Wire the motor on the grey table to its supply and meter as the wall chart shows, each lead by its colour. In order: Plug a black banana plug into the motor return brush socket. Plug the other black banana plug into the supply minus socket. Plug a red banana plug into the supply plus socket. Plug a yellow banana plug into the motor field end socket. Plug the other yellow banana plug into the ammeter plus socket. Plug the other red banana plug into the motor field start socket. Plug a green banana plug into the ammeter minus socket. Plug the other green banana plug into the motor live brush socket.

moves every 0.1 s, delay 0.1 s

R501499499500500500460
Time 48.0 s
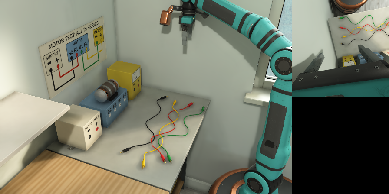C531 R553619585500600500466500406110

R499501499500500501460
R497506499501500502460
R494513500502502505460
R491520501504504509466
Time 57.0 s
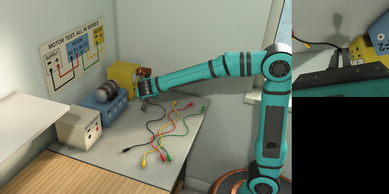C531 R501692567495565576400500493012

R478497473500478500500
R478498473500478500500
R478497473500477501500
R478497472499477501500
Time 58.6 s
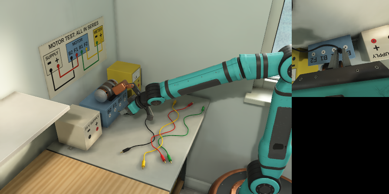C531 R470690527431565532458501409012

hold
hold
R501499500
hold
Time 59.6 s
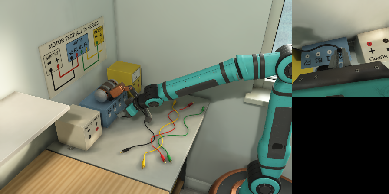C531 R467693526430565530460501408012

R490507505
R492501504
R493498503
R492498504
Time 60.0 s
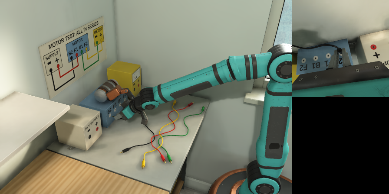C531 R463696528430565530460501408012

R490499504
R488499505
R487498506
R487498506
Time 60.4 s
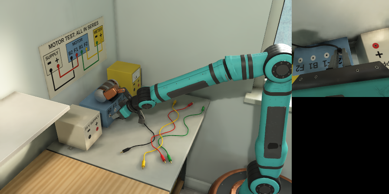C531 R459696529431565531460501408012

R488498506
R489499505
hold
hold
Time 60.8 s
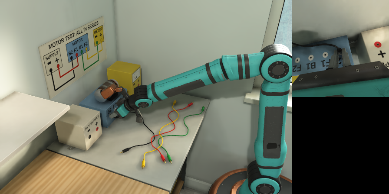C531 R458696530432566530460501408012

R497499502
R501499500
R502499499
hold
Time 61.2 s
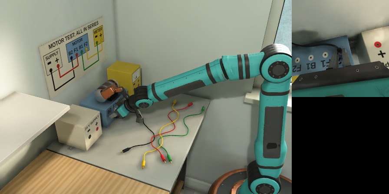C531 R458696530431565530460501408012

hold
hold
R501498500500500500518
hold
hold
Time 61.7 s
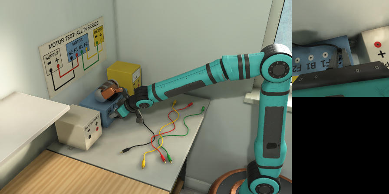C531 R458696530431565530460501408027

hold
R503497499
R505492498
R509487495500497500500
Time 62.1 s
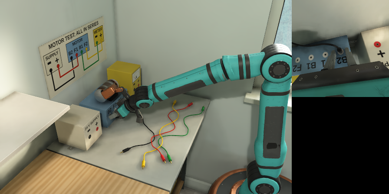C531 R458696530431565530460501408030

R512482491500491501500
R515482485500486501500
R515485480500484501500
R514490477500483501500
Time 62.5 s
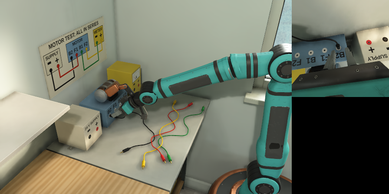C531 R463690525427565521473500404030

R514495474500482501500
R514498471500481501500
R514500469500480501500
R515502466500479501500
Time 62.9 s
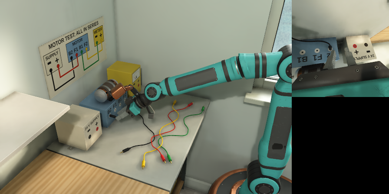C531 R468689515423564503496501400030

R516504464499477501500
R516504463499476501500
R516505463499476501500
R516506463500476501500
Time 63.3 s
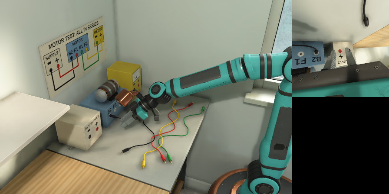C531 R473691502425563481524501403030

R517507463499477501500
R518507464499477500500
R517506467499478500500
R515505472500482500500
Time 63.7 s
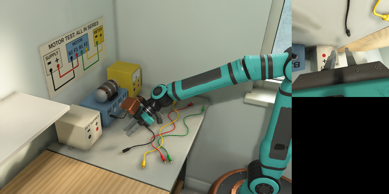C531 R479694489432562461550501414030

R511504479499488500500
R507502487
hold
R502500498
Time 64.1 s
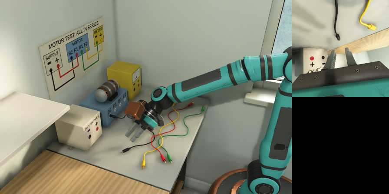C531 R482695484436562454559500419030

hold
hold
hold
R499503499
R496508498
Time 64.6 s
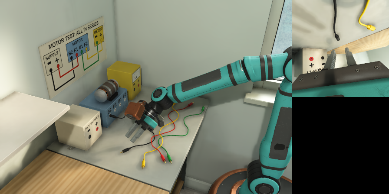C531 R482695483437562453559500419030

R492517495
R490523494500499500500
R491525494
R494523497
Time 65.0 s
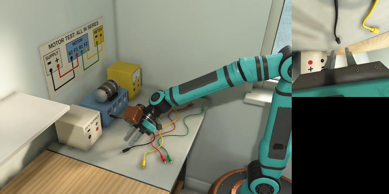C531 R479702482437562453560500420030

R498517498
R500512500
R501506500
hold
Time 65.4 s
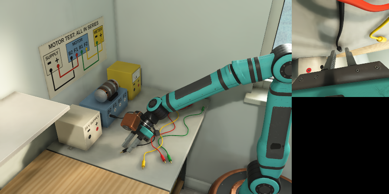C531 R478708481437562453560500420030

hold
R501499500500500500470
hold
hold
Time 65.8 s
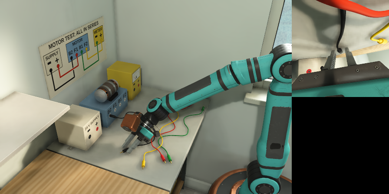C531 R478709481437562453560500420017

hold
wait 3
R501494500500501500500
R500488500500503500500
R499482501500508500500
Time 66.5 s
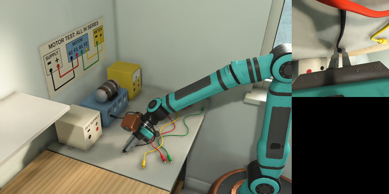C531 R478708481437562453559500420011

R496479502500513501500
R492477502501518501500
R488477502501521501500
R485480503500522500500
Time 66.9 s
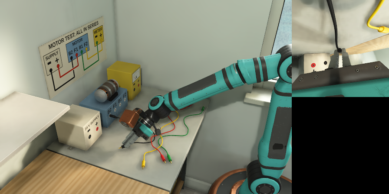C531 R476701482430562465545500411011

R483482503500522500500
R484486502500520500500
R485488502501518501500
R486490501500516501500
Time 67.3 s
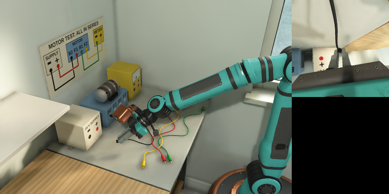C531 R469696483423562484520500402011

R488492501500513501500
R490494501500511500500
R491494501500510500500
R491494501500510500500
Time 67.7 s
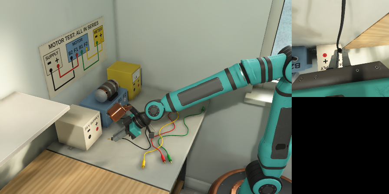C531 R465693483422562497504500400011

R491495501500511500500
R490496501500511500500
R489496502500512501500
R489495502500512501500
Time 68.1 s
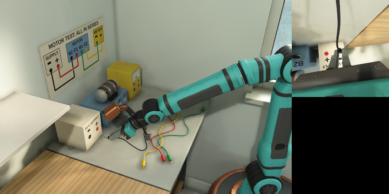C531 R461692483422562507491500400011

R488495502500514501500
R484494503500517500500
R482494502500518500500
R482494502501516500500
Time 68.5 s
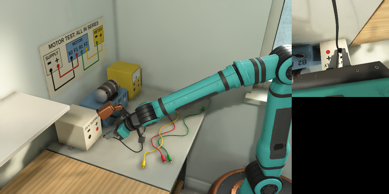C531 R456691484425562521473500404011

R487494501501511501500
R492496501
hold
hold
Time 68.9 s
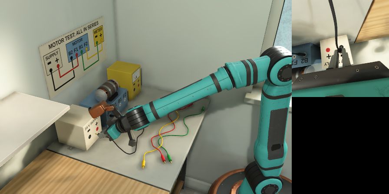C531 R451690484428562531461501408011

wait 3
R501499501
hold
hold
R500503502
R498509502
R494515504
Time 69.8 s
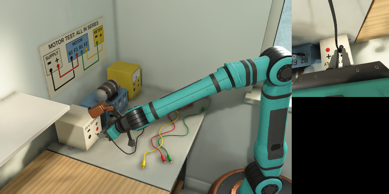C531 R450690485428562531461501408011

R490517504
R489512505
R490506505
R492500505
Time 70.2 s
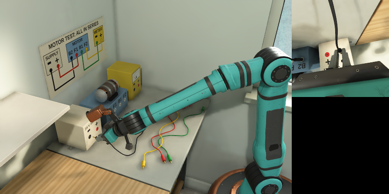C531 R447696486428562531461501408011

R493498505
R492498505
R491498505
R489499506
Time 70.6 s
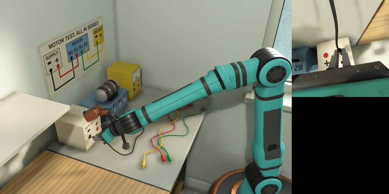C531 R444696487428562531461501408011

R487499507
R487499507
R487499507
R489499507500501501500
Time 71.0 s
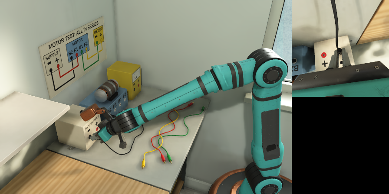C531 R440696488428562531461501408011

R490499506
hold
hold
R497499503
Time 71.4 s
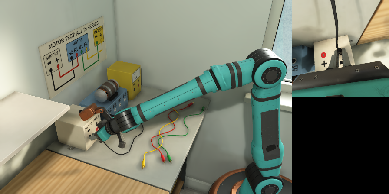C531 R440696488429563531460500408011

R502499501
R503499501
hold
hold
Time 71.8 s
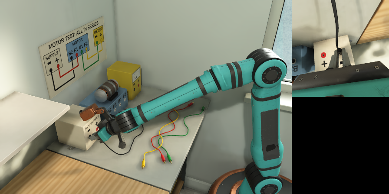C531 R440696488428562531461500408011

R502499502500501500519
hold
hold
hold
hold
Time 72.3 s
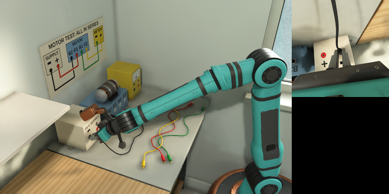C531 R440696488427561531461500408011

hold
hold
hold
R501497500
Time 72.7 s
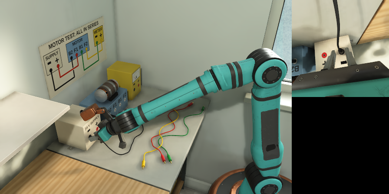C531 R441696489428562531460500408030

R503494499
R506489498500498500500
R510484495500493500500
R513482494500488500500
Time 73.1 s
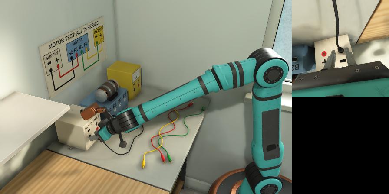C531 R442694488427562529463500407030

R516485493500484500500
R517488493500483500500
R517492494500483500500
R516494495499485500500
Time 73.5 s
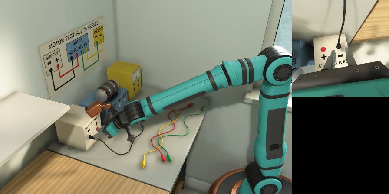C531 R448689485423562514482501402030

R515496496500486500500
R515497496500487500500
R515497495500487500500
R515498496500487500500
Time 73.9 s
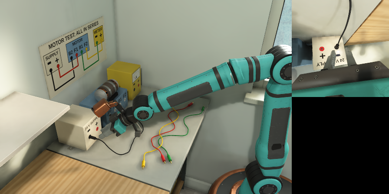C531 R453688484422562501499501400030

R515498495500487500500
R516498495500486500500
R519499494499484500500
R523500493499481500500
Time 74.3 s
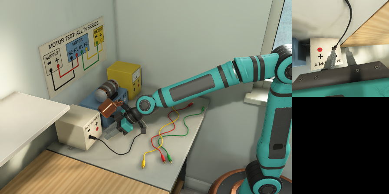C531 R459689482423562488516501401030

R526500493500478500500
R527500493500477500500
R527501493500477500500
R528502493500477500490
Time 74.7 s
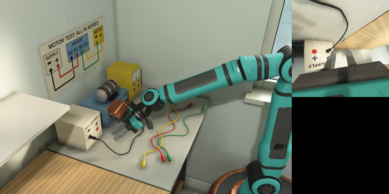C531 R468689479429562467542501409030

R528502494500476500500
R529502494500476499500
R529503494500477499500
R530503494500477499500
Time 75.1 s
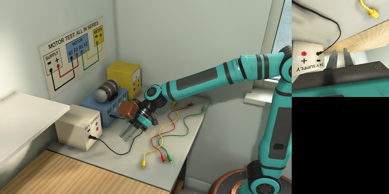C531 R478690477441562448567501425020

R530503494500477499500
R530503495500476499500
R530503495500476499500
R530503495500476499500
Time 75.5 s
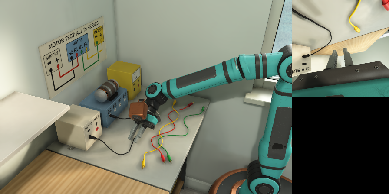C531 R489691475459562434585501448020

R530503496500477499500
R531503496501477499500
R531503496501477499500
R531503496501476499500
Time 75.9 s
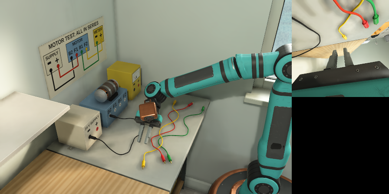C531 R499692474479563425597501474020

R531504497500476499500
R531504498501476499500
R531504498501477499500
R530503498501478499500
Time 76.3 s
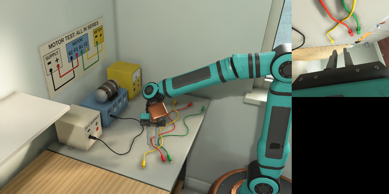C531 R510694473501563422600501503020

R526503499501481499500
R522502499501486499500
R515502499501492499500
hold
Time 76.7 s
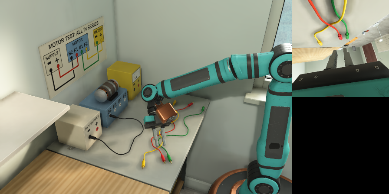C531 R518695472516563424598501521020

R503500500500499499500
hold
hold
hold
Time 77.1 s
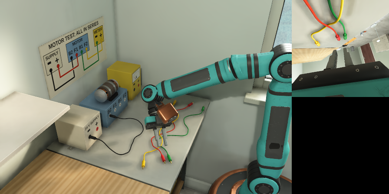C531 R519695472517563424597500522020

R502503498
R502508495
R502517490
R502524488500499500500
R501526489
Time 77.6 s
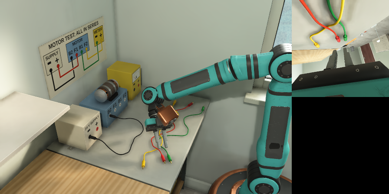C531 R519699470518563424597500522020

R501523493
R501517497
R501512499
R501507500
